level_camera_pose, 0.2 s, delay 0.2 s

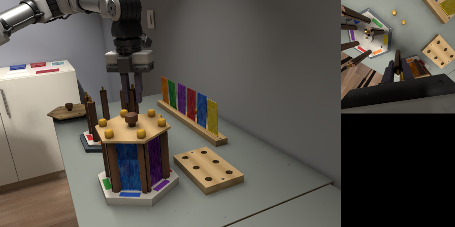R -109 227 725, 0 100 0, 97 0 -23, 20. Base. Camera 388, -2 35 93, 100 5 0
R473557431500600500597500477020 B500500500

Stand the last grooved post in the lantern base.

R458562442500600499600500490010
